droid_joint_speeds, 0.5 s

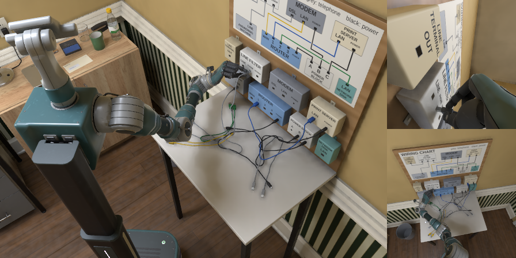R joints 29 18 0 54 -109 -95 94, 521 -527 259, -21 -98 -3, 0 -4 100, 0, tips 14 36 125, 16 55 126, 7 45 63, -10 43 56, -22 42 51. Torso joints 864. Base. Camera -626 -485 1248, 64 11 -76, 8 -99 -8

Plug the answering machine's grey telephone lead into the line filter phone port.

[-0.03, -0.01, 0.00, 0.04, 0.00, -0.01, -0.02, 1.00, -0.001, -0.023, 0.011, -0.006, 0.023, 0.014, 0.000, 0.000, 0.000, 0.000, 0.000, 0.000, 0.000, 0.000, 0.000, 0.000, 0.000, 0.000, 0.000]
